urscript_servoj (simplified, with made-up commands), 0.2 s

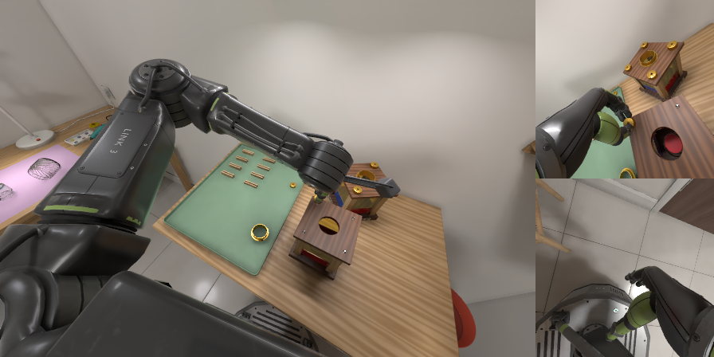R joints -35 14 -5 41 -92 8 -134, -63 -312 445, 37 52 -77, -37 -67 -64, 96, tips 15 -12 123, 21 106 124, 4 106 125, -13 107 122, -28 104 102. L joints 105 17 -100 119 63 -85 103, 411 -16 1037, 0 0 -100, -100 5 0, 10, tips 15 -35 123, 24 -59 124, 6 -61 124, -10 -42 56, -22 -41 51. Torso joints 457. Base. Head 19 48. Camera 95 24 1424, 63 22 -74, 32 -95 0
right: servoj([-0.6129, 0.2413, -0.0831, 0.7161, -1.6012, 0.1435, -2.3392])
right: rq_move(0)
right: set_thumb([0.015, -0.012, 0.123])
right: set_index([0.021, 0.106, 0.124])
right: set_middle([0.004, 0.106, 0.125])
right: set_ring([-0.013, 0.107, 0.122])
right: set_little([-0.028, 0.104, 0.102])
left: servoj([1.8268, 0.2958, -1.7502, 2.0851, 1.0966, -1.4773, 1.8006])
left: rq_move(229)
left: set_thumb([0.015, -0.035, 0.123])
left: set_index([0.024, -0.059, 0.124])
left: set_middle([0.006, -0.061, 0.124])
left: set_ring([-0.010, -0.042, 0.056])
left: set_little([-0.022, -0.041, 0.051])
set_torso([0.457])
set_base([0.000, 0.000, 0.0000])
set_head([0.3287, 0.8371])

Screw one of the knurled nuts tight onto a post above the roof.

left: servoj([1.8208, 0.2769, -1.7540, 2.0666, 1.0959, -1.4914, 1.8247])
left: rq_move(253)
left: set_thumb([0.017, -0.051, 0.118])
left: set_index([0.022, -0.053, 0.122])
left: set_middle([0.005, -0.053, 0.121])
left: set_little([-0.021, -0.041, 0.051])
